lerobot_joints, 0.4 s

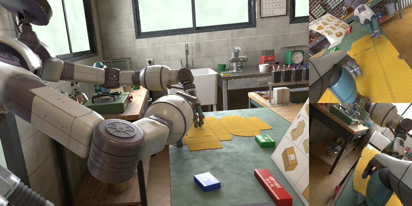R joints 88 44 -72 104 90 -50 -31, 674 -23 832, 3 14 -99, 18 97 15, 28, tips 24 25 134, 25 92 135, 8 54 93. L joints 95 41 -70 75 105 -68 -62, 820 180 845, 1 -2 -100, -7 100 -2, 66, tips 22 -14 154, 30 -101 154, 6 -101 155. Torso joints 420. Base. Camera 388 -1119 1280, 17 96 -23, 98 -20 -9
{"right_j1.pos": 87.6, "right_j2.pos": 44.1, "right_j3.pos": -71.9, "right_j4.pos": 104.0, "right_j5.pos": 89.5, "right_j6.pos": -50.2, "right_j7.pos": -31.4, "right_grip.pos": 23, "right_thumb_x.pos": 23.8, "right_thumb_y.pos": 24.8, "right_thumb_z.pos": 133.5, "right_index_x.pos": 24.7, "right_index_y.pos": 91.6, "right_index_z.pos": 135.1, "right_middle_x.pos": 8.2, "right_middle_y.pos": 54.3, "right_middle_z.pos": 93.1, "left_j1.pos": 95.3, "left_j2.pos": 40.8, "left_j3.pos": -69.9, "left_j4.pos": 74.7, "left_j5.pos": 104.6, "left_j6.pos": -68.2, "left_j7.pos": -61.6, "left_grip.pos": 56, "left_thumb_x.pos": 21.5, "left_thumb_y.pos": -14.4, "left_thumb_z.pos": 153.6, "left_index_x.pos": 29.6, "left_index_y.pos": -101.1, "left_index_z.pos": 154.4, "left_middle_x.pos": 6.0, "left_middle_y.pos": -101.3, "left_middle_z.pos": 154.5, "t1.pos": 420.2, "forward.pos": 0.0, "left.pos": 0.0, "turn_left.pos": 0.0}

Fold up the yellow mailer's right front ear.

{"right_j1.pos": 87.6, "right_j2.pos": 43.9, "right_j3.pos": -72.0, "right_j4.pos": 103.7, "right_j5.pos": 89.7, "right_j6.pos": -50.3, "right_j7.pos": -31.6, "right_grip.pos": 23, "right_thumb_x.pos": 23.8, "right_thumb_y.pos": 24.6, "right_thumb_z.pos": 133.5, "right_index_x.pos": 24.7, "right_index_y.pos": 91.2, "right_index_z.pos": 135.1, "right_middle_x.pos": 8.2, "right_middle_y.pos": 54.3, "right_middle_z.pos": 93.2, "left_j1.pos": 94.3, "left_j2.pos": 40.2, "left_j3.pos": -69.8, "left_j4.pos": 73.6, "left_j5.pos": 104.4, "left_j6.pos": -67.8, "left_j7.pos": -62.7, "left_grip.pos": 56, "left_thumb_x.pos": 21.7, "left_thumb_y.pos": -14.4, "left_thumb_z.pos": 153.6, "left_index_x.pos": 29.6, "left_index_y.pos": -101.0, "left_index_z.pos": 154.4, "left_middle_x.pos": 5.9, "left_middle_y.pos": -100.9, "left_middle_z.pos": 154.5, "t1.pos": 420.0, "forward.pos": 0.1, "left.pos": -0.3, "turn_left.pos": 0.0}
